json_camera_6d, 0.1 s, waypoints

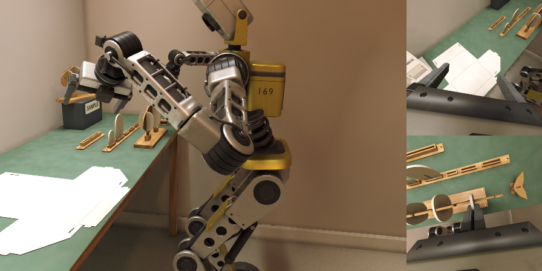R -191 -155 1559, -37 88 30, 13 -27 95, 4. L -270 -77 838, -52 45 72, 84 16 51, 110. Base. Camera 443, 4 -96 -28
{"right": {"position": [-0.191, -0.155, 1.559], "rotation": [-0.922, -0.387, 0.011, 0.126, -0.273, 0.954], "gripper": 0.004}, "left": {"position": [-0.270, -0.077, 0.838], "rotation": [-0.119, -0.876, 0.467, 0.843, 0.160, 0.514], "gripper": 0.110}, "base": [0.000, 0.000, 0.000]}

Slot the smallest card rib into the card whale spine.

{"right": {"position": [-0.191, -0.148, 1.561], "rotation": [-0.924, -0.382, 0.008, 0.121, -0.273, 0.954], "gripper": 0.000}, "left": {"position": [-0.271, -0.078, 0.839], "rotation": [-0.119, -0.876, 0.467, 0.843, 0.160, 0.514], "gripper": 0.110}, "base": [0.000, 0.000, -0.001]}
